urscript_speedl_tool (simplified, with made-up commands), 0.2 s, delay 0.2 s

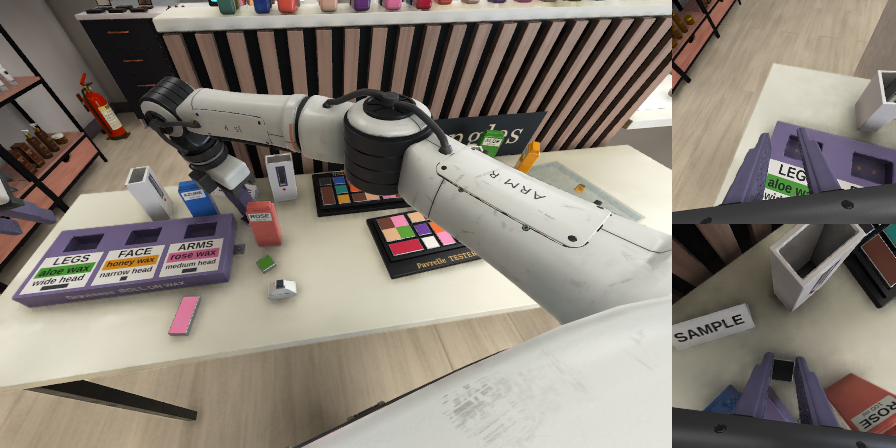R -193 407 399, 13 98 17, 80 0 -59, 28. L -514 312 284, -33 79 52, 85 0 53, 35. Base. Camera 429, 0 74 67, 100 0 0

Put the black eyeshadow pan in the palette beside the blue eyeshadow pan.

right: speedl(in_tool([0.110, 0.089, -0.077, 0.06, 0.01, -0.29]), a=5)
right: rq_move(207)
left: speedl(in_tool([0.000, 0.000, 0.000, 0.00, 0.00, 0.00]), a=5)
left: rq_move(185)
set_base([0.000, 0.000, 0.00])
